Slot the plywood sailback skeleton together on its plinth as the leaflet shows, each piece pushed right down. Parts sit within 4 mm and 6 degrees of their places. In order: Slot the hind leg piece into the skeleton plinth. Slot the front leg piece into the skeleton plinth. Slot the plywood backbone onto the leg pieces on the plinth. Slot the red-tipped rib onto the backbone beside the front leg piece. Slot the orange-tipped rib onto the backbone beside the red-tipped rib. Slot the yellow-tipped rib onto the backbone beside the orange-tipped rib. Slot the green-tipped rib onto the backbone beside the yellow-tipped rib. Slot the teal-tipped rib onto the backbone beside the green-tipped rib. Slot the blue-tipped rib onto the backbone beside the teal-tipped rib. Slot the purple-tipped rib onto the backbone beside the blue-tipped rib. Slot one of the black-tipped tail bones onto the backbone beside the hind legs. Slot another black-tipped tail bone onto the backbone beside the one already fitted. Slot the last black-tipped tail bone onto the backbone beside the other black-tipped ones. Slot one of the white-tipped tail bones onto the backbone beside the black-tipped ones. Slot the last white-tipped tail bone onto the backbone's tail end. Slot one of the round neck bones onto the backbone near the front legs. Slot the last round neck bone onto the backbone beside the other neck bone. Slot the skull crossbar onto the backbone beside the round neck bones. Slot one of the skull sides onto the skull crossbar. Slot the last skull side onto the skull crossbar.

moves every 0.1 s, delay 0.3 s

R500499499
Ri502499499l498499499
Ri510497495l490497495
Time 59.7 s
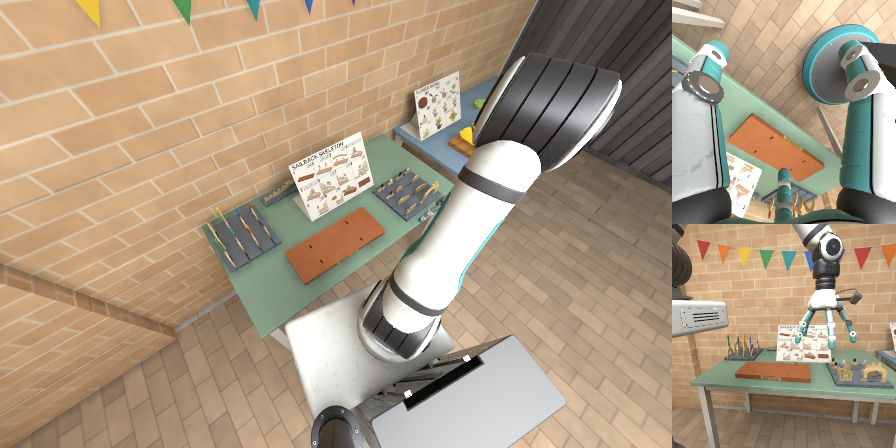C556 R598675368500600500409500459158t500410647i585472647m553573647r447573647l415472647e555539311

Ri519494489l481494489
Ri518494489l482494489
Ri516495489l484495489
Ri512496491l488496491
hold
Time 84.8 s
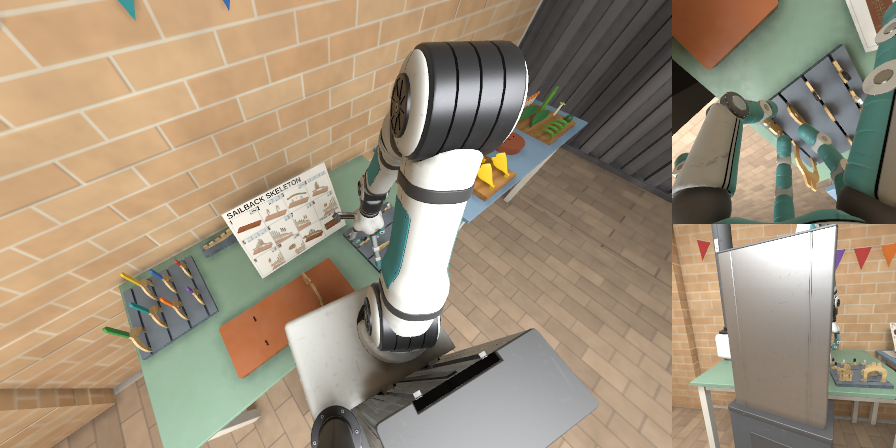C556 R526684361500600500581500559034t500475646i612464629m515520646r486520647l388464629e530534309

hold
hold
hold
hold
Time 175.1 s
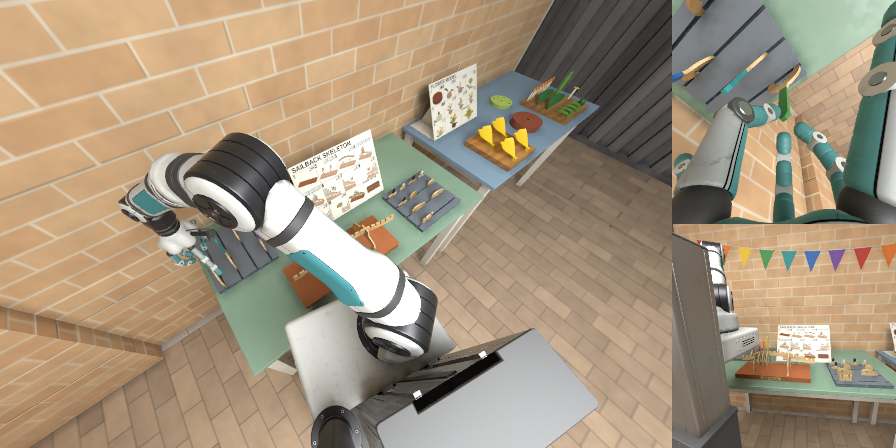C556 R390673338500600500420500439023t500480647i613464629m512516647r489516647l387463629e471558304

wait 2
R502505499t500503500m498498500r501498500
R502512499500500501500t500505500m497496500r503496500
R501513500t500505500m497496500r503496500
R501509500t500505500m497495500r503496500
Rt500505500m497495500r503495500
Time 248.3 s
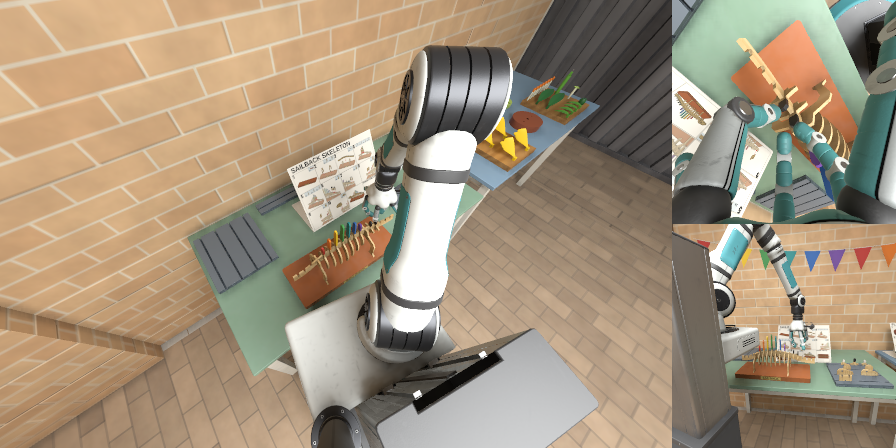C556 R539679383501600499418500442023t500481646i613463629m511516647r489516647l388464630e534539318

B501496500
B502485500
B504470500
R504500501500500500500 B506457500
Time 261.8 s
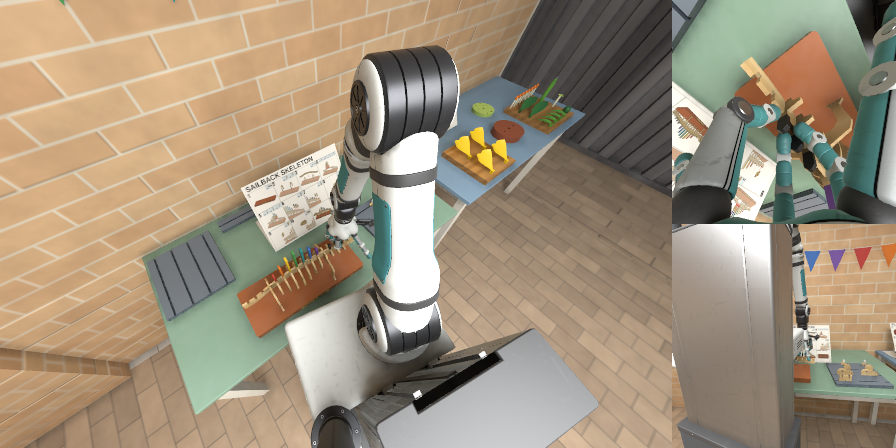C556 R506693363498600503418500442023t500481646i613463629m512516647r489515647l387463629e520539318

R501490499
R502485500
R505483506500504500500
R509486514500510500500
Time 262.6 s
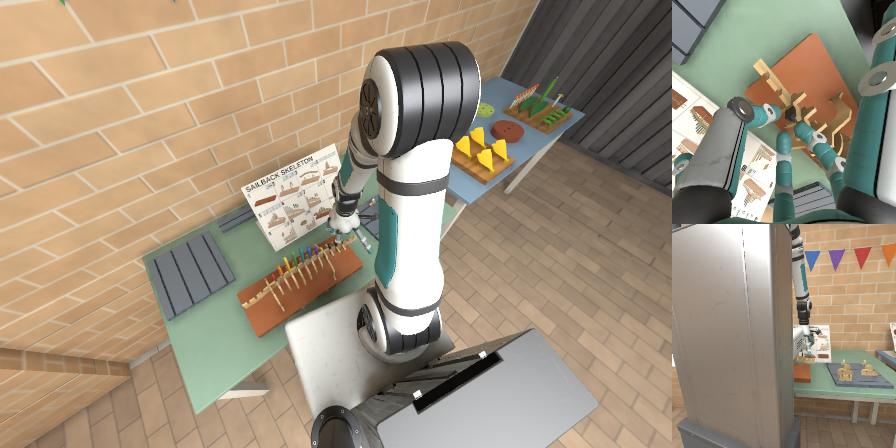C556 R509685368498600503413500451023t500481646i613463629m512516647r489515647l387463629e523537314

R530513550500533500500
R530519550500533499500
R529526550500533500500
R529530550500533500500
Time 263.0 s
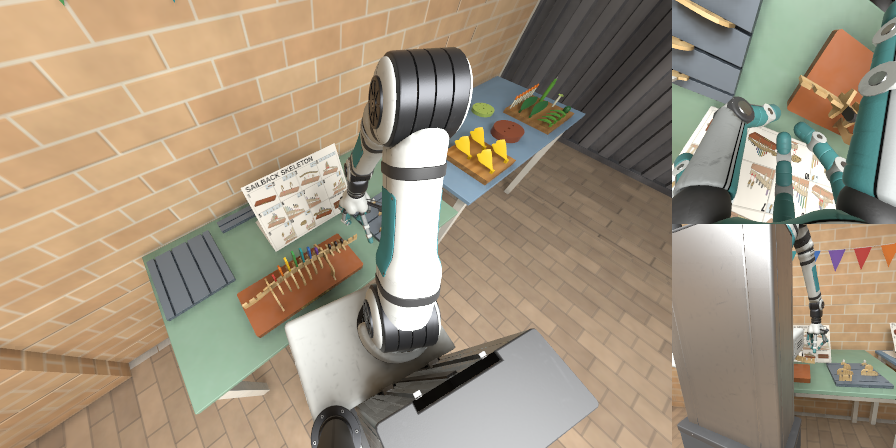C556 R520687387500600502400500495023t500481646i613463629m512516647r489515647l387463629e527544328

R530531549500533500500
R529530549501532500500
R526525543501529500500
R521518535500524500500
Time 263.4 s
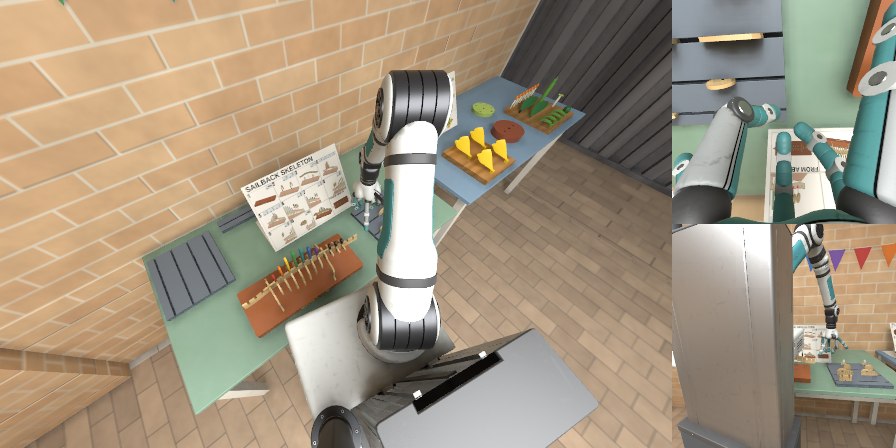C556 R533699409500600500410500543023t500481646i613463629m512516647r489515647l387463629e533561346

R514510523501516500500
R506504512501508500500
R502500504
hold
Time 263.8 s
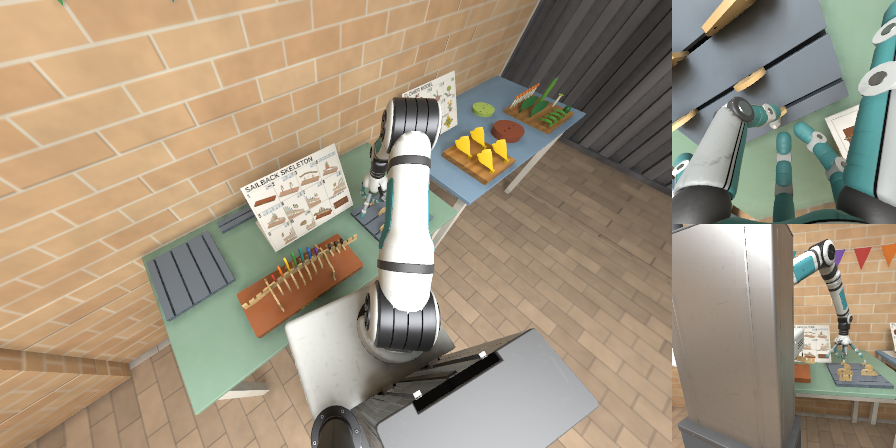C556 R543709427500600499434501575023t500481646i613463629m512516647r489515647l387463629e538575355

hold
hold
hold
hold
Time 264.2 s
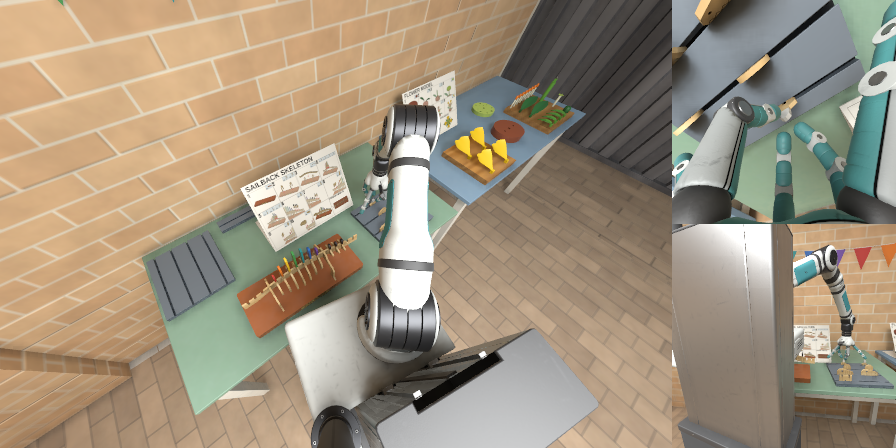C556 R544710429500600500437500578023t500481646i613463629m512516647r489515647l387463629e538576356

R499499499
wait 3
R499505500500501500500t500502500m498497499r502498500
R499511500t500504500m496495499r503496500
R499512499
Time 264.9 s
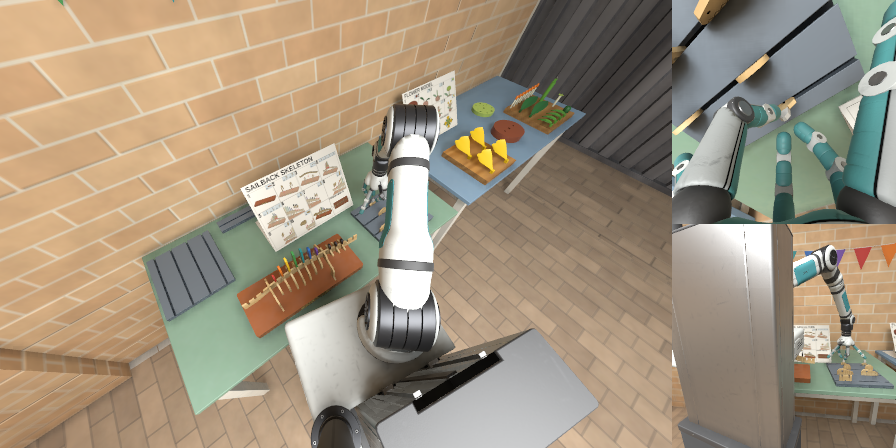C556 R544710429500600500437500578023t500481646i613463629m512516647r489515647l387463629e538576356

R500508499t500504500m497496500r503496500
R500503499t500504500m497496500r503496500
Rt500504500m497496500r503496500
Rt500504500m497496500r503495500
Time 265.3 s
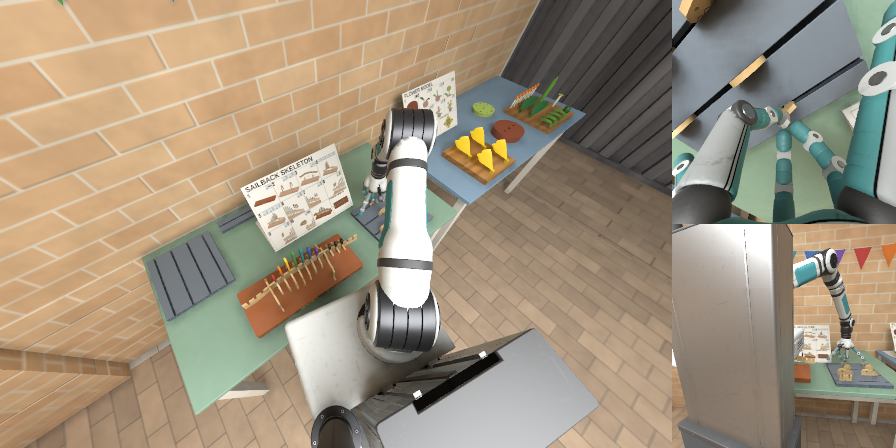C556 R544715429500600500438500578013t500485646i613463629m508511646r491512647l387463629e538579358

Rt500504500m497495500r504495500
Rt500499500m496496501r505494501
Rt500505497i499500501m496496496r504495496l501500501
R500497499t500511493i496501503m493492492r507492491l505502505
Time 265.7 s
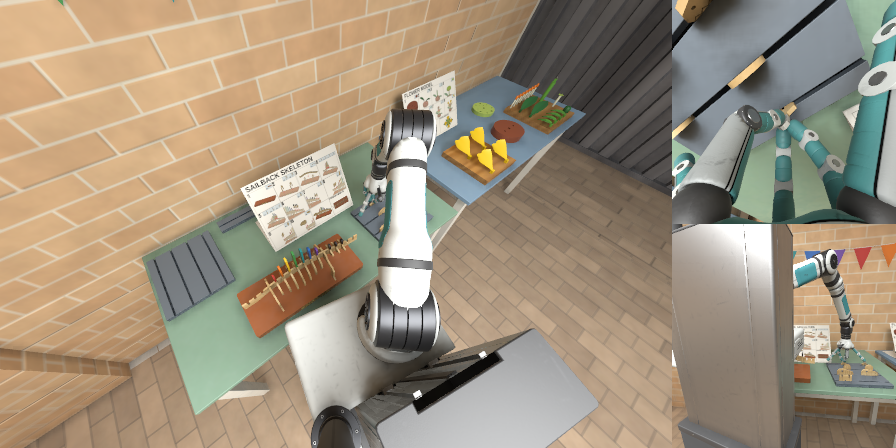C556 R544715429500600500438500578006t500488647i613463629m507508648r493508648l387463629e538580358

R500494499t500515491i493502506m491490489r509489488l506502505
R500490499t500513492i494502505m491490491l506502505
R500488499i494502505m491489492l506502505
R500488499i494502505r509489492l506502505
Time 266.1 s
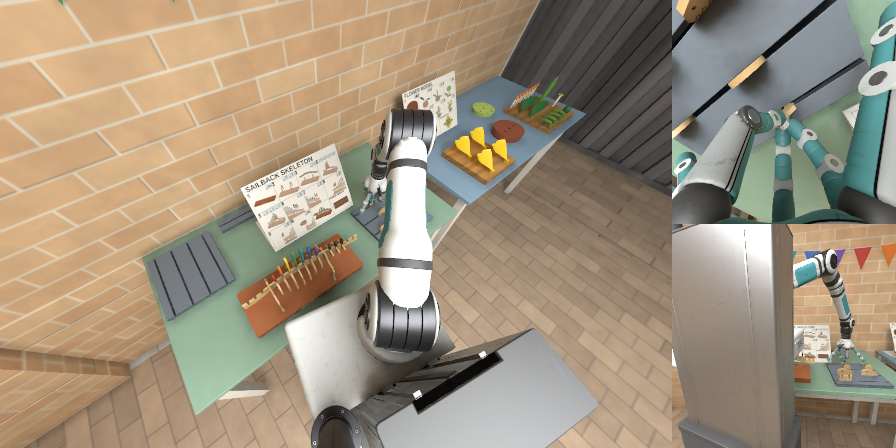C556 R544714429500600500438500578003t500490646i609464633m506507647r494507647l391465633e538579357

R500491499t500512493i494502504l506502505
R500494499i494502504
hold
Ri495502503
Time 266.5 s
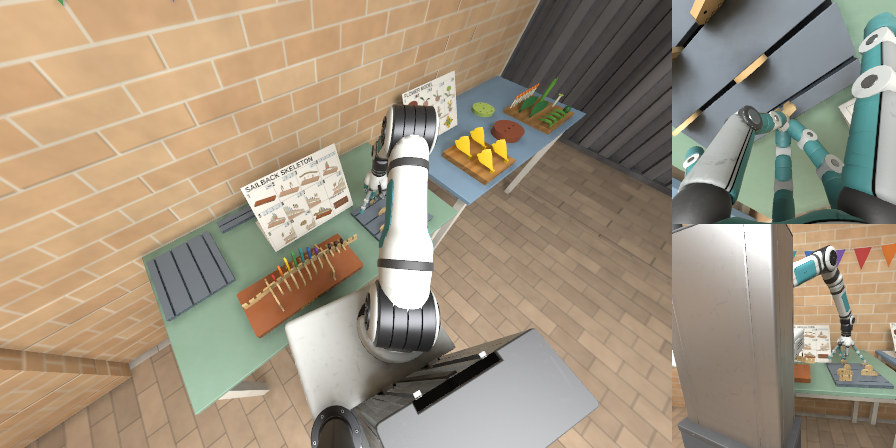C556 R544710429500600500438500578003t500490646i603466638m506507647r494507647l397467638e538577356

hold
Ri496502502m491489491
R499498497501498500500i496501502
R497495492500495500500
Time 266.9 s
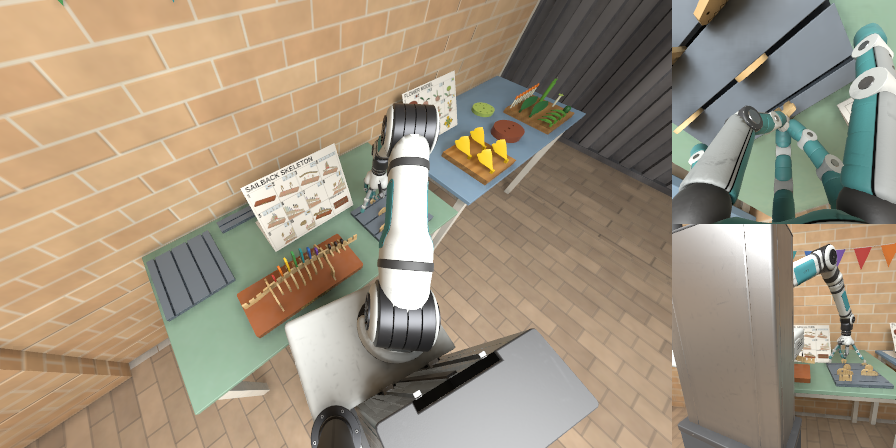C556 R544709429500600500438500578003t500490646i596469642m506507647r494507647l400468640e538576356

R491487481500488500500i496501502
R485479469500480500500
R478471458500472500500
R475466451499466501500
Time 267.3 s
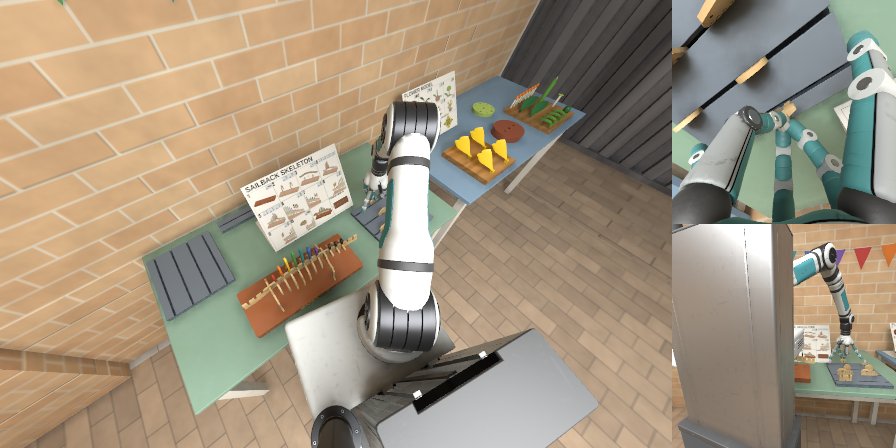C556 R542707425500600500431500572003t500490646i592470644m506507647r494507647l400468640e537572353

R473464448499464501500
R473466447499463500500
R473472447499463500500t500513492r509490492
R473480447498464501500
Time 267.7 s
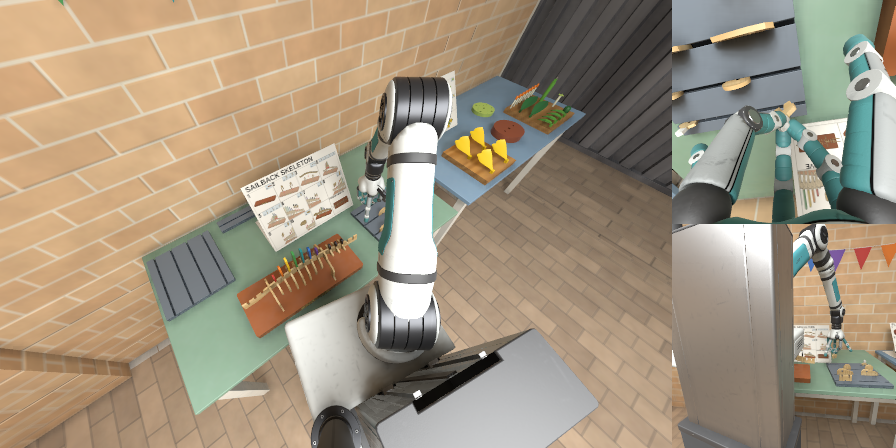C556 R532693406499600500406499533003t500490646i590471645m506507647r494507647l400468640e532553339

R474489447498464501500
R475496449498464500500
R478502456498469500500
R482506464499476500500
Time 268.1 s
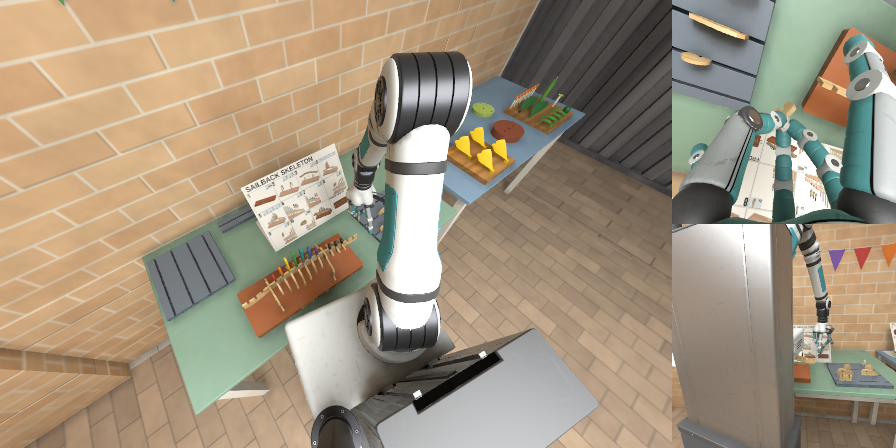C556 R520684383500600499402499479003t500490645i590471645m506507647r494507647l400468640e526541322

R489507477499484501500
R495505488499492501500
R499503495
R501501499
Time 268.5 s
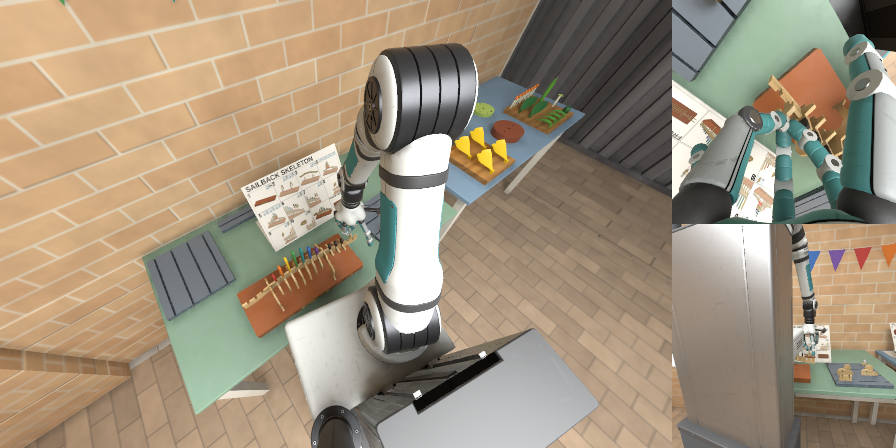C556 R512686368501600498417499444003t500491645i590471645m506507647r494507647l400468640e523538316

Rm490489491r509491493
hold
hold
hold
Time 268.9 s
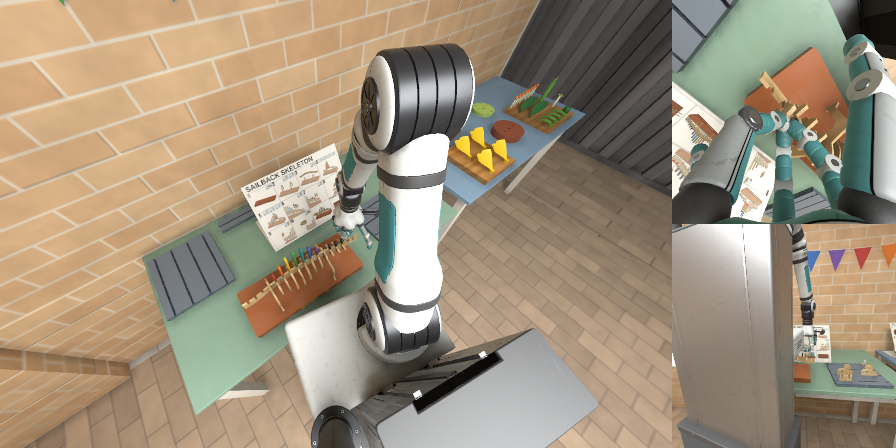C556 R512688367500600497418499442003t500491645i590471645m506507647r494507647l400468640e523538317

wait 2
R502500500
hold
R501499499
hold
R501499499501499500500
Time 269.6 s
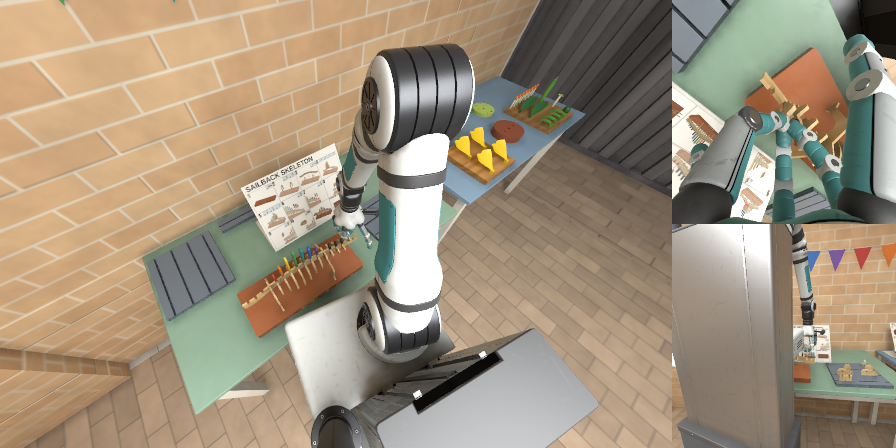C556 R512688367500600497418498442003t500491645i590471645m506507647r494508647l400468640e523538317

R501500499
R500500498501500501500
R500500498
R501501499m489488490
R501504499
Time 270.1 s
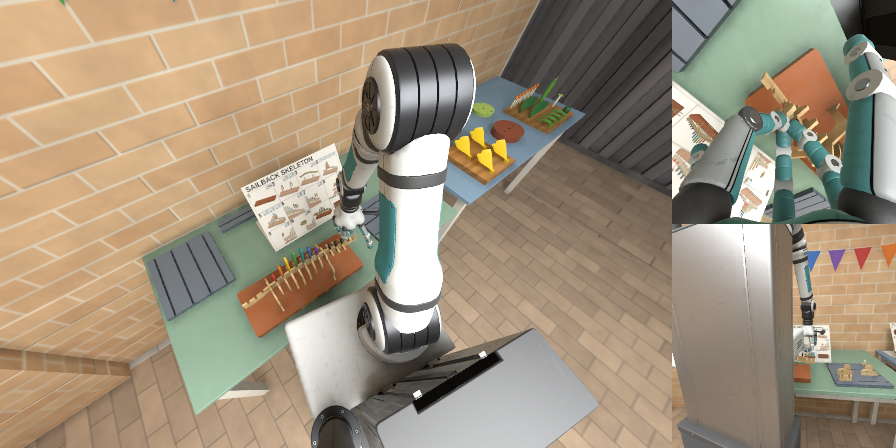C556 R512688367500600498419499442003t500491645i590471645m506507647r494508647l400468640e523538316

R501505499
R501505500
R501505500
R501505499
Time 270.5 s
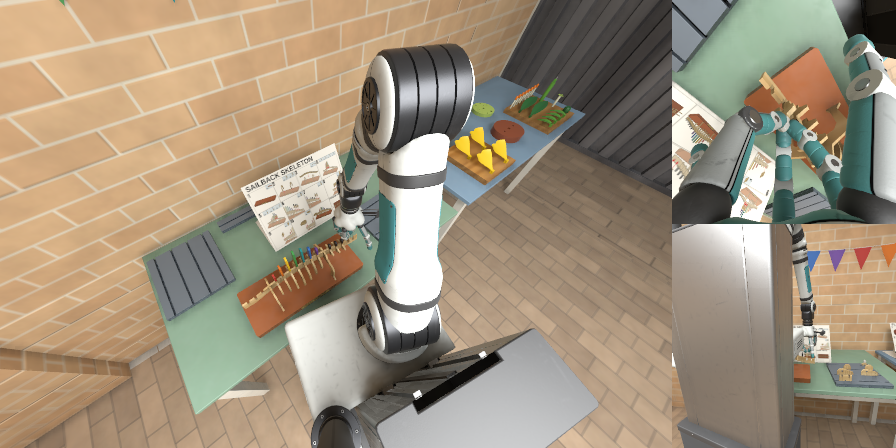C556 R512689367500600498419499442003t500491645i590471645m506507647r494508647l400468640e523539318

R501505499
R501505499
R501505499t499513492r508492493
R501505499
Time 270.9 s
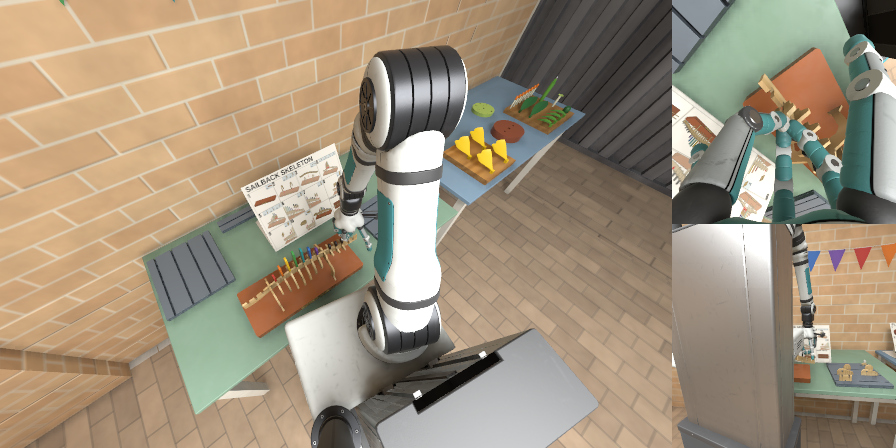C556 R512692367500600498419499442003t500491645i590471645m506507647r494508647l400468640e522540320

R500505499
R500505500
R501505500
R501503499
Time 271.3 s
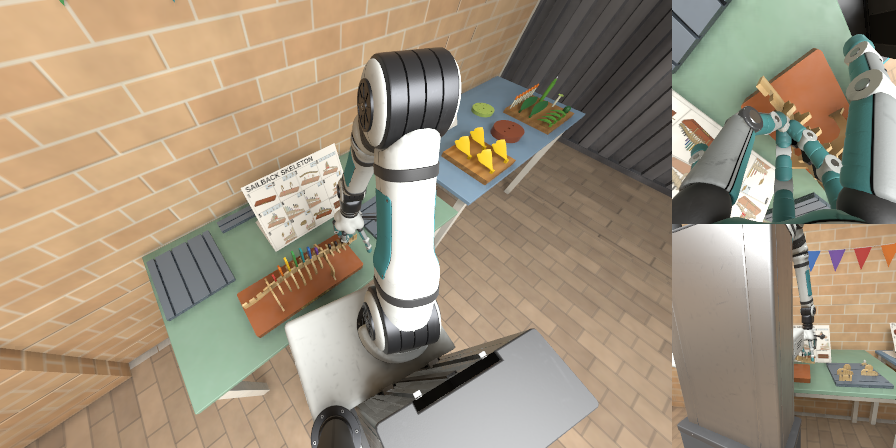C556 R512694366500600498419499442003t500491645i590471645m505508647r494508647l400468640e522541322

R501501499
hold
hold
Rt499512492r508492494
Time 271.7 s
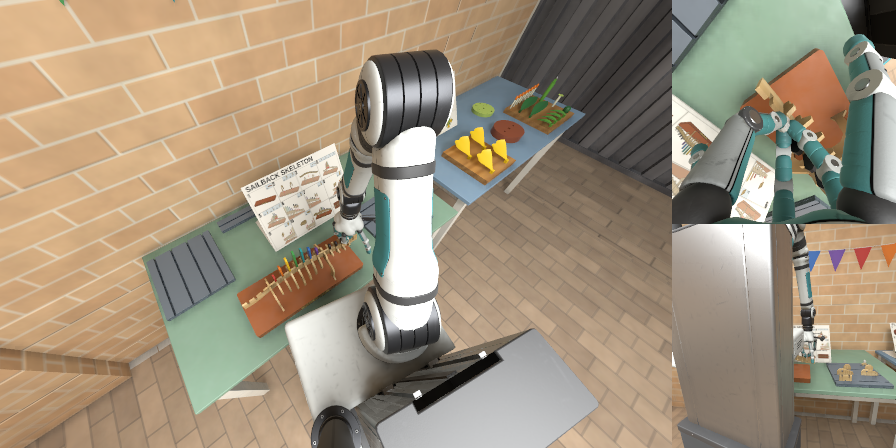C556 R512696366500600498419499442003t500491645i590471645m505508647r493508647l400468640e521542324

Rt500506497m495494496r504496498
Rt500499500m500500501r500501500
Rm501500500
Rm500500499r500501499
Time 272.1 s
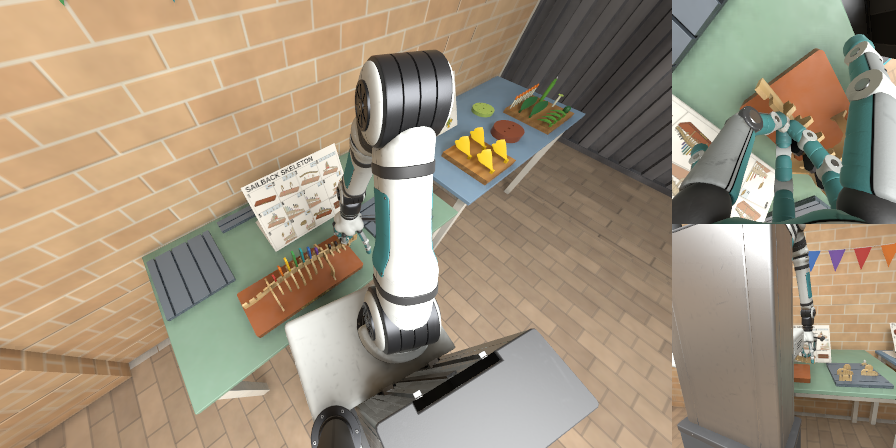C556 R512696367500600498419499442004t500491645i590471645m505508647r493508648l400468640e521542324

Rt500500499m500501499r499501500
Rt500499499m500501499
Rt500494500i503499499m503504500r497504500l498499499
Rt500490500i513496493m504506499r495507499l494498495
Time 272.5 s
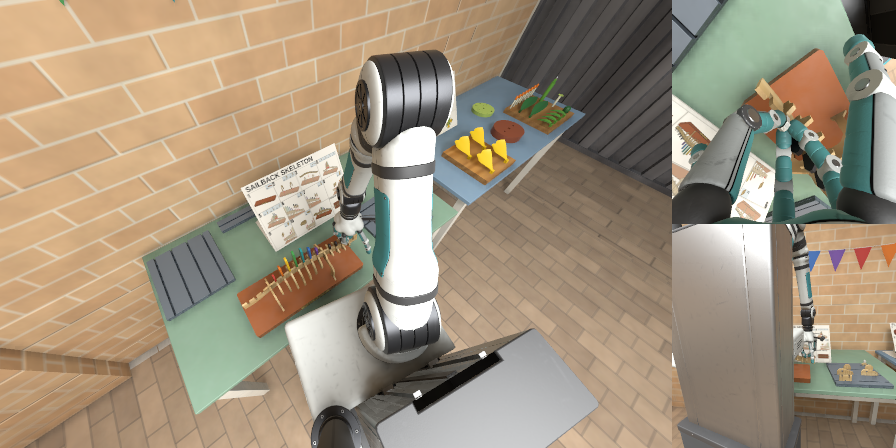C556 R512696367500600498419499442007t500489646i590471645m507509647r492510648l400468640e521542324

Rt500493501i513496492r496507499l492497493
Rt500497501i510497493r498504500l493498495
Ri505499496
Ri512496489l491497492
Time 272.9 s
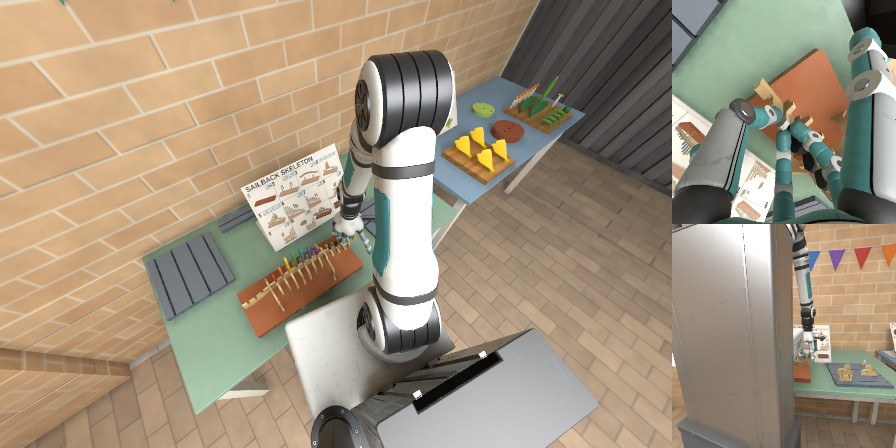C556 R512696367500600498419499442021t500481645i601467639m510514646r489515646l398467639e521542324

Rl495498495
Rl495498495
Ri507498494
Ri507498494
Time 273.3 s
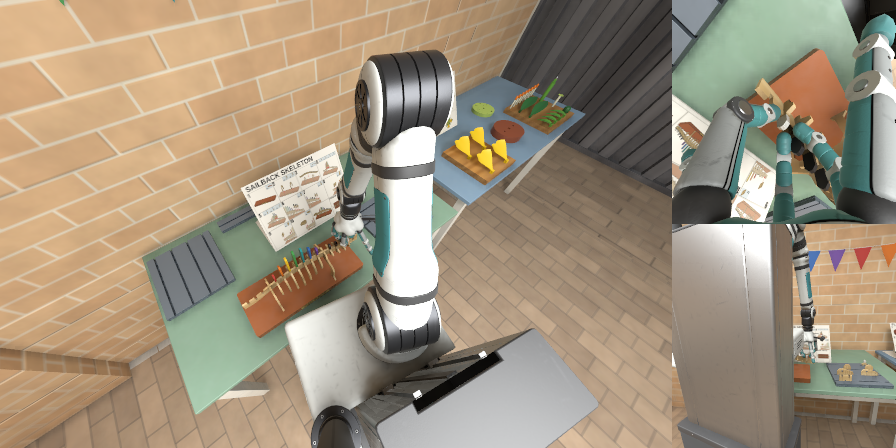C556 R512696367500600498419499442023t500480646i606465635m511516646r488516647l390464632e521542324

R501498499i504499496
hold
R501496499
R501493500i503499497
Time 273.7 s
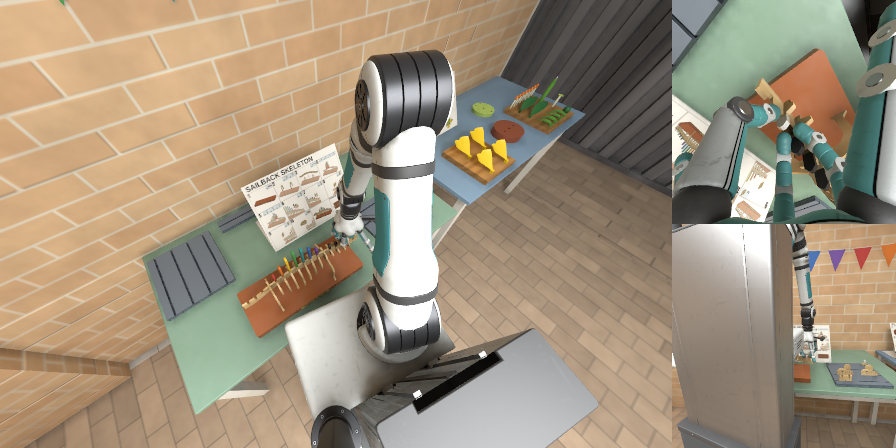C556 R512696366500600498419499442023t500480646i612464630m511516646r488516647l388463629e521542323

R501486500
R501480500
R505481505500503500500
R510489513500507500500
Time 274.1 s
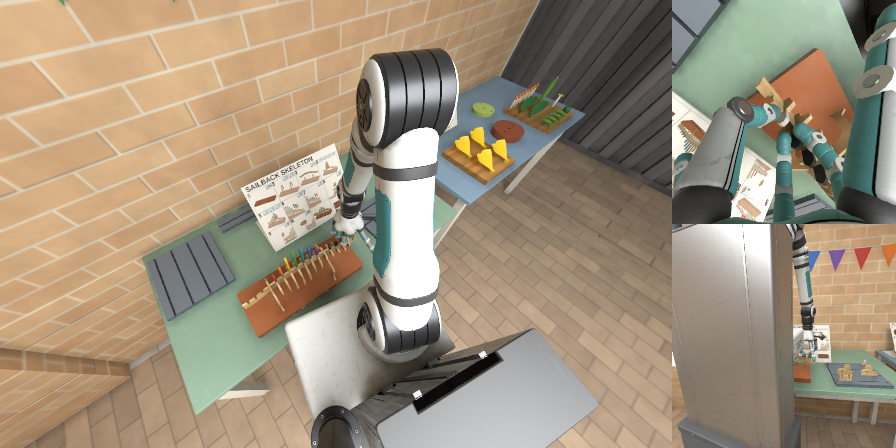C556 R512693367500600498419499442023t500480646i611464631m511516646r488516647l388463629e522540321

R519495526500513500500
R528498538500520500500
R535500548500525500500
R538500552500528499500
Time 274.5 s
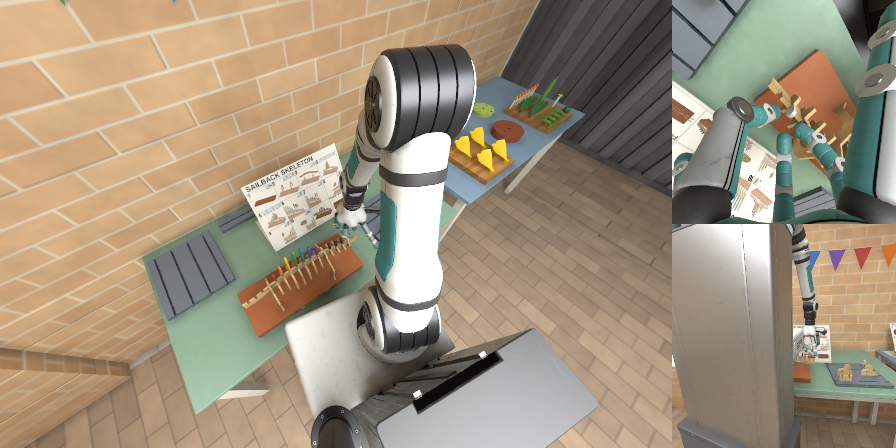C556 R515687371500600498414499448023t500480646i612464630m511516646r488516647l388463629e524539318

R539499554501529499500
R540499554501528499500
R540500554501528499500
R539502554501529499500
